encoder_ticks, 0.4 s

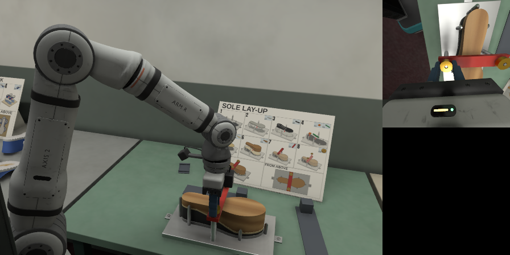R joints 68 10 117 0 53 -144, 217 -393 121, -1 0 -100, 97 -23 0, 29. Torso joints 379. Base. Camera -472 -333 631, 93 1 -38, 2 -100 2
2821,2158,3384,2042,2649,405,29,379,0,0,2048

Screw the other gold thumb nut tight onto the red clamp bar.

2822,2159,3382,2043,2652,869,0,379,0,0,2048
